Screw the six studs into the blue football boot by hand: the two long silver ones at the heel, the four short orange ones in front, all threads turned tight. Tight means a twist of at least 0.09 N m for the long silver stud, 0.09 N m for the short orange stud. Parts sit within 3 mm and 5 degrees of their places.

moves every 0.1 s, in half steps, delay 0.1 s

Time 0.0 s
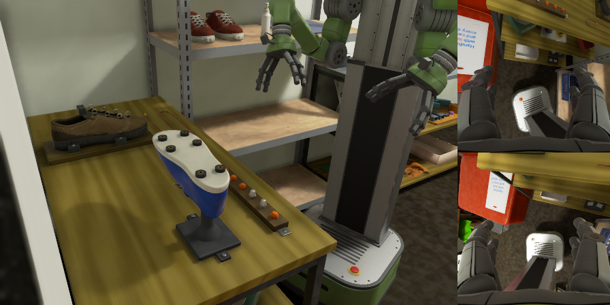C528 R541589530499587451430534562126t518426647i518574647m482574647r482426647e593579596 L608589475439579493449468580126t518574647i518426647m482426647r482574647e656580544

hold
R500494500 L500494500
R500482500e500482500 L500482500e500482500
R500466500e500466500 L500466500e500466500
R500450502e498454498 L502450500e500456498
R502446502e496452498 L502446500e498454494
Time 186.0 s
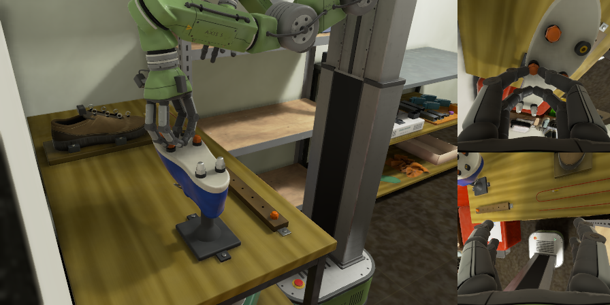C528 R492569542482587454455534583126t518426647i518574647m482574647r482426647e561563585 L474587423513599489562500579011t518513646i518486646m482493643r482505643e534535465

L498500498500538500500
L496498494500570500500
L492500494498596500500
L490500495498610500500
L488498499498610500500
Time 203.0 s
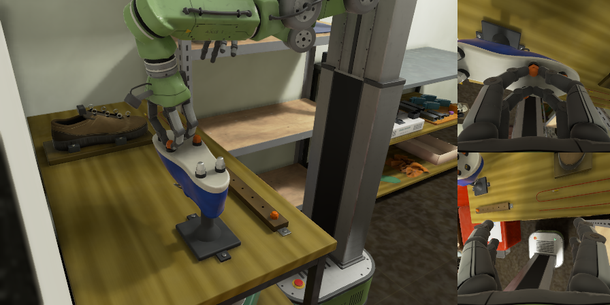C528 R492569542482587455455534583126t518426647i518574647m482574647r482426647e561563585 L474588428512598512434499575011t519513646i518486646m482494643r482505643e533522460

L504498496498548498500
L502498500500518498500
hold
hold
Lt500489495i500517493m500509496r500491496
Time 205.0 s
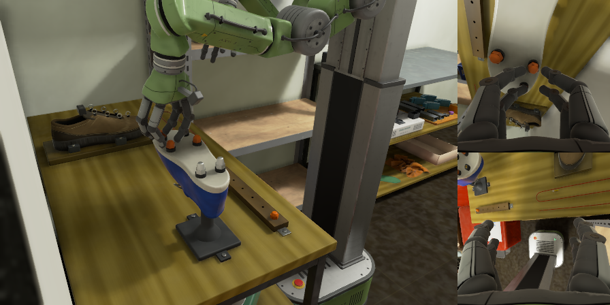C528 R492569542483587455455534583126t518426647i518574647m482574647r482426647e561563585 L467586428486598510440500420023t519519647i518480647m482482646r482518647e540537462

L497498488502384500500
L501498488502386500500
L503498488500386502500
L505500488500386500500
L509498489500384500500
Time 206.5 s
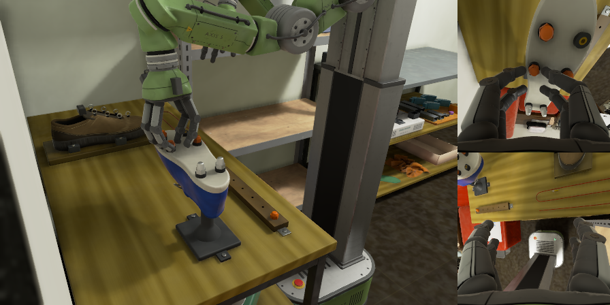C528 R492569542482587454455534583126t518426647i518574647m482574647r482426647e561563585 L474587423512599488571500570023t519519647i518480647m482481646r482519647e535537465

hold
hold
hold
L502498500500502500500t500495500i500505500m500504500r500495500
L502498500500506500500
L502498500500510502500t500495500i500506500m500504500r500495500
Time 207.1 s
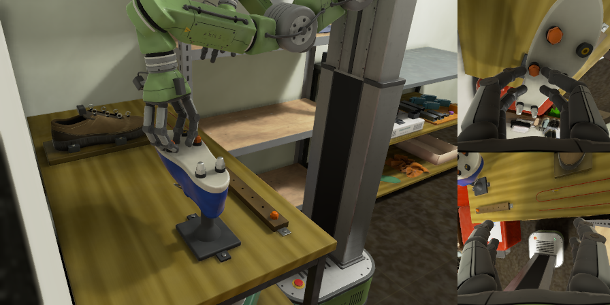C528 R492569542482587454455534583126t518426647i518574647m482574647r482426647e561562585 L474588423514598490562500579021t519518647i518481647m482482646r482518647e534535465

L502498500500516502500t500500499i500505500m500504501r500496500
L500498498498532500500t500497499i500504499m500502500r500497499
L498498496498550500500t500491496i500511495m500510496r500489495
L494498496500576500500t500485494i500519491m500517492r500483492
L492498496500598500500t500484493i500521490m500517491r500483491
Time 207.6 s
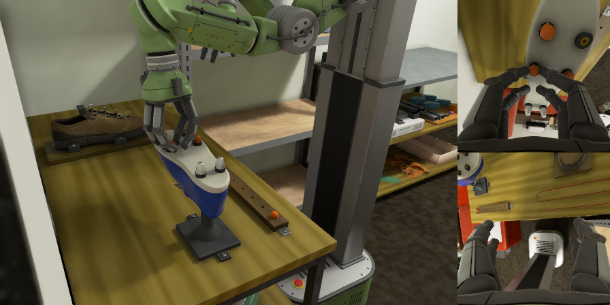C528 R492569542483587454455534583126t518426647i518574647m482574647r482426647e561563585 L473588422510599486578500562013t519515647i518486647m482488646r482510645e535537466

L490496499498608500500t500484493i500521490r500487494
L488496501498610500500m500512494
L488496503500612500500
L488496505500612500500
L488498509498610500500
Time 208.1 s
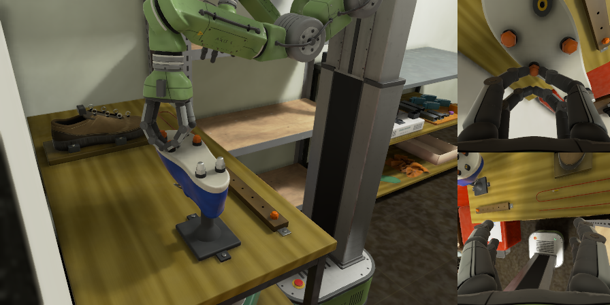C528 R492569542483587454455534583126t518426647i518574647m482574647r482426647e561563585 L470588422495599484596500474011t519514646i518486646m482494643r482505643e540542467

L491496511498610500500
L493496512500610500500
L495498512500610500500
L497498514500610500500
L501496516498612500500
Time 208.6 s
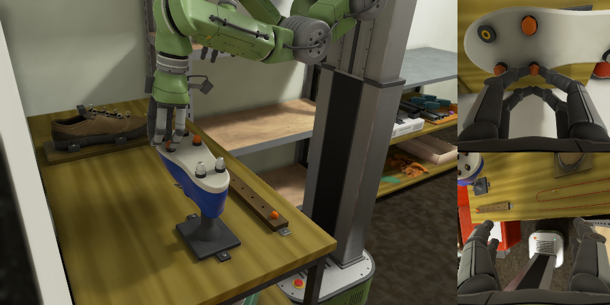C528 R492569542482587454455534583126t518426647i518574647m482574647r482426647e561563585 L467588424483598495531500405011t519514646i518486646m482493643r482504643e543542466

L503496516498612500500
L505498514500610500500
L509498514500610500500
L511498511498612500500
L513498509498612500500
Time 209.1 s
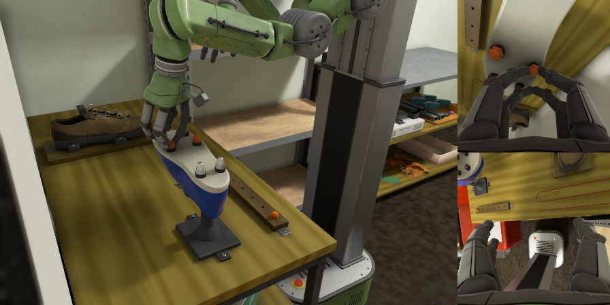C528 R492569542482587455455534583126t518426647i518574647m482574647r482426647e561563585 L468588428486598511438500422011t519513646i518486646m482493643r482504643e541538462

L512498507498612498500
L514498505498612498500
L514498503498612500500
L516498499500610500500
L514496497500610500500
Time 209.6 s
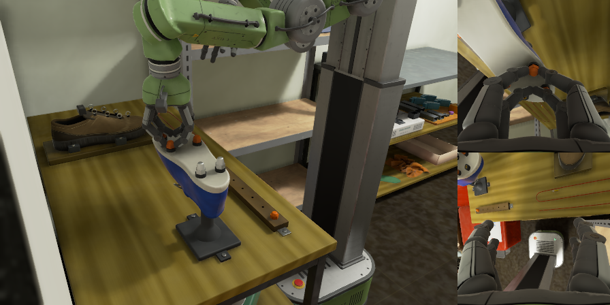C528 R492569542482587455455534583126t518426647i518574647m482574647r482426647e561563585 L471588430502598517400500510011t519513646i518486646m482493643r482504643e536529460

L514498495498612500500
L512496493498610500500
L510496491498598500500
L508498492500582500500
L504498496500548500500
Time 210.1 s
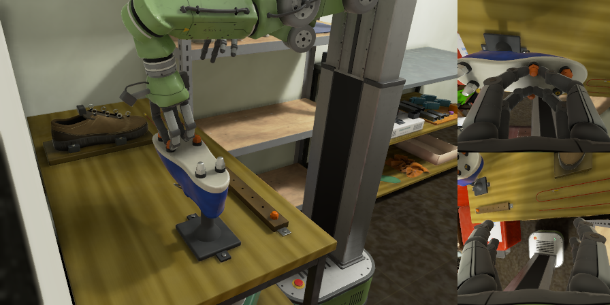C528 R492569542483587455455534583126t518426647i518574647m482574647r482426647e561563585 L475588427515599508457500590011t519513646i518486646m482493643r482504643e532521461

L502496500500518500500
hold
hold
hold
hold
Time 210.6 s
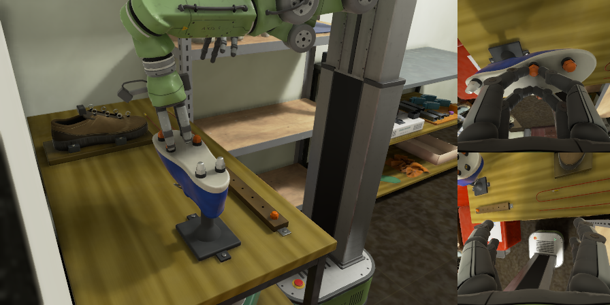C528 R492569542483587455455534583126t518426647i518574647m482574647r482426647e561563585 L475588427517598506470500596011t519513646i518486646m482493643r482504643e532520461

Lt500493497i500512495m500506497r500494497
L502496502500496500500t500501500i500501500m500501500r500499500
L502494502500486500500i500499500m500499500r500501500
L500494504500472500500t500501500i500499500m500499500r500502500
L498492508500438502500t500501500i500498500m500498500r500502500
L497492512500404502500t500502500i500498500m500498500r500503500
L495496512500386500500t500503500i500497500m500496500r500504500
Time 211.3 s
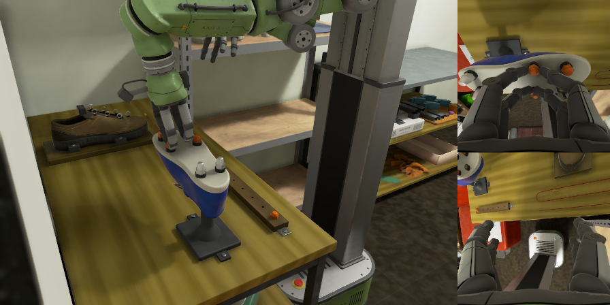C528 R492569542483587454455534583126t518426647i518574647m482574647r482426647e561562585 L474586428513599510441499581017t519516647i518483647m482491644r482507644e533522460

L490496509500384500500m500494502r500508502
L488496507502384500500m500494502r500508502
L488498505502384500500t500501500m500494502r500507502
L490500501500382500500r500505502
L490498499500382500500m500497501
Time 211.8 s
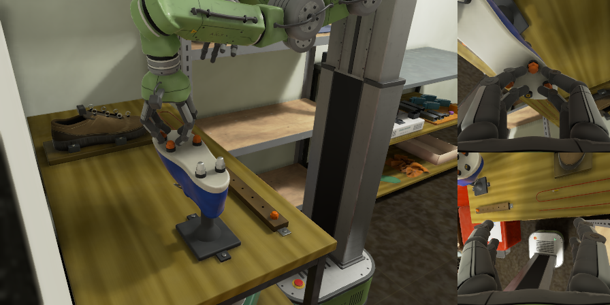C528 R492569542483587455455534583126t518426647i518574647m482574647r482426647e561562585 L471586430500598518400500501022t519519647i518481647m482484646r482516645e536529460

L490498497502384502500
L490498493500384502500r500501500
L493498490500382500500m500499500r500501500
L495498488502384500500
L497498486502384502500
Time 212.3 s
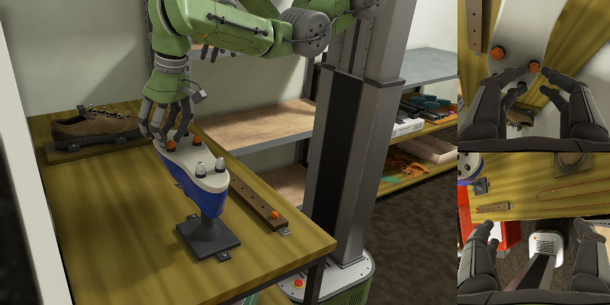C528 R492569542483587455455534583126t518426647i518574647m482574647r482426647e561563585 L467586427484598507458500409022t519519647i518481647m482481647r482519647e542540463

L499500488500384500500
L503498490500382500500
L505498488500384500500
L509498487502384502500
L512498491502384502500
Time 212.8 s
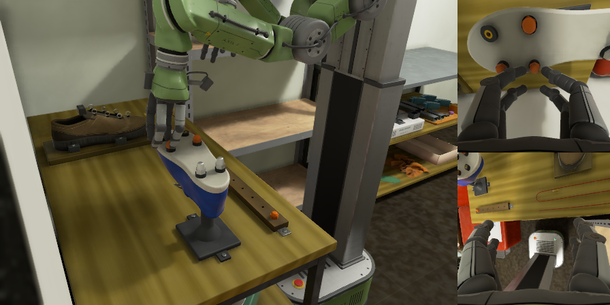C528 R492569542483587454455534583126t518426647i518574647m482574647r482426647e561563585 L467586424485598491548500412022t519519647i518481647m482481647r482519647e542542466

L514498493500382500500
L516500495500382500500
L516498499500384500500
L516502503502384500500
L514502505502384500500
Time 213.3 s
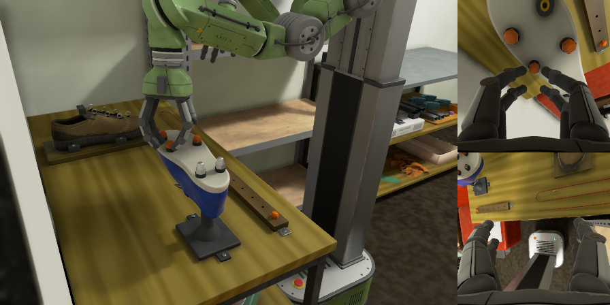C528 R492569542482587454455534583126t518426647i518574647m482574647r482426647e561563585 L471586421499598483600500498022t519519647i518481647m482481647r482519647e539541467

L516504505500386500500
L512504507500402500500
L510502507500424500500
L506500506500456500500
hold
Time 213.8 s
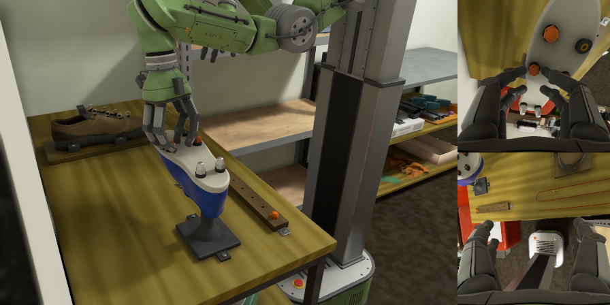C528 R492569542483587454455534583126t518426647i518574647m482574647r482426647e561563585 L474587423514598489563500578022t519519647i518481647m482481647r482519647e534536465

L502498502500498502500
hold
hold
L502500500500502500500t500497500i500504500m500503500r500497500
L502500500500504500500t500495500i500506500m500505500r500495500
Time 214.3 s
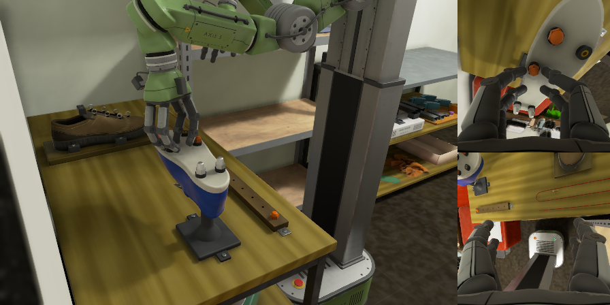C528 R492569542483587454455534583126t518426647i518574647m482574647r482426647e561562585 L474588423514599490557500582022t519519647i518481647m482481647r482519647e534536464

L502500500500510500500t500495500i500506500m500505500r500495500
L500498500500516500500t500495500i500506500m500505500r500495500
L498498498500532500500t500499500i500503499m500501500r500499500
L498498496498550500500t500491496i500514494m500512495r500488495
L494500494498576500500t500482491i500525486m500522488r500477488
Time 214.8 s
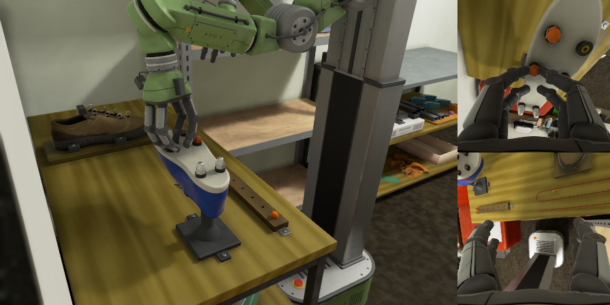C528 R492569542482587454455534583126t518426647i518574647m482574647r482426647e561562585 L474588423513599489568500574014t519515647i518485648m482487647r482513647e534536465

L492500496500596500500t500476487i500532481m500528483r500472483
L490498497500606500500t500477488i500531482m500521487r500478487
L488496499500608500500t500478489i500531483r500479488
L488496503498610500500m500520489
L488496505498610500500
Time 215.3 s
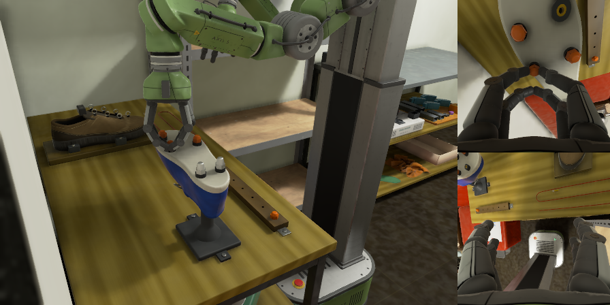C528 R492569542483587454455534583126t518426647i518574647m482574647r482426647e561563585 L471588421500599483600500500011t519514646i518487646m482495642r482505643e538541467

L488496507500608500500
L490496509500608500500
L493496510500608500500
L495496512498608500500
L497496514498610500500
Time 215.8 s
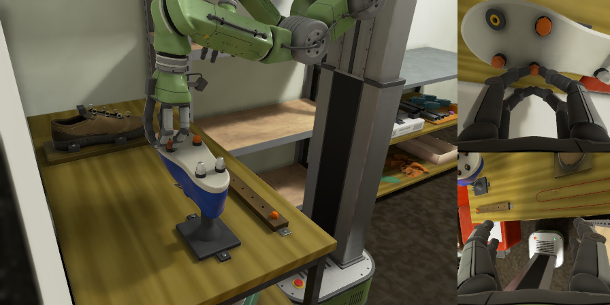C528 R492569542483587454455534583126t518426647i518574647m482574647r482426647e561563585 L467588423486599491556500417011t519514646i518487646m482495642r482505643e542543466

L499496514500610500500
L503498514500608500500
L505498514500608500500
L507496514498610500500
L509498512498610500500
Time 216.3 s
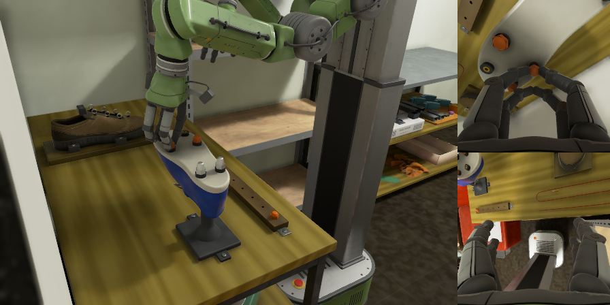C528 R492569542482587454455534583126t518426647i518574647m482574647r482426647e561563585 L467588427484598507463500407011t519514646i518487646m482495642r482505643e542540463

L511498509498608500500
L512498507500608500500
L514498505500610498500
L514498503498610498500
L514498501498610500500
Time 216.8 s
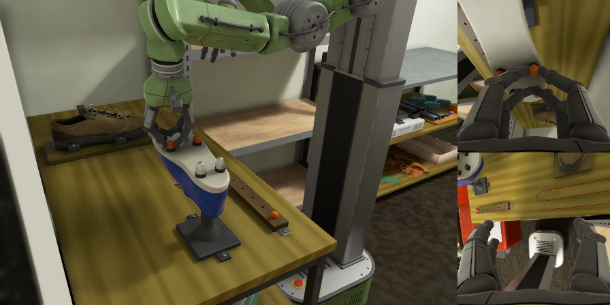C528 R492569542482587454455534583126t518426647i518574647m482574647r482426647e561563585 L470588430496598518402500478011t519513646i518487646m482495642r482505643e538532460

L514498499498606500500
L512498497498586500500
L508498498500562500500
L504498498500534500500
hold
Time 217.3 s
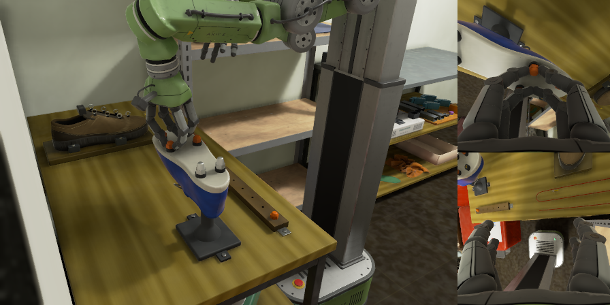C528 R492569542482587454455534583126t518426647i518574647m482574647r482426647e561563585 L473588429509598515417500555011t521513646i518486647m482495642r482505643e534525459

Lt497479489i501533481m500521488
Li501532482
Lt499484493i501525488m500516492r500484492
L504496508t500495498i500509497m500506498r500494498
Lt501500500i500499500m500499500r500501500
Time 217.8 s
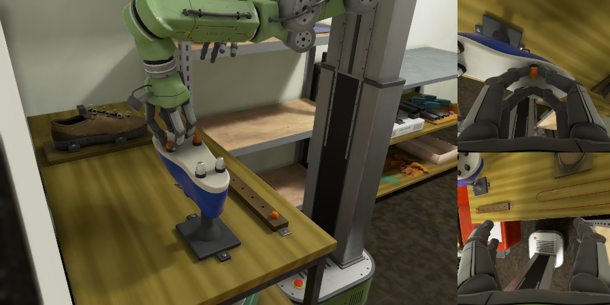C528 R491569542483587455455534583126t518426647i518574647m482574647r482426647e562562585 L473588428510598514420500560010t519513646i518487646m482495643r482505643e533524459

Lt500501500i500499500m500499500
Lt500501499i500499499m500499499r500501499
Lt500502499i500499499m500498499r500502499
Lt500505500i500496499m500494501r500506501
Lt499506500m500492502r500509502
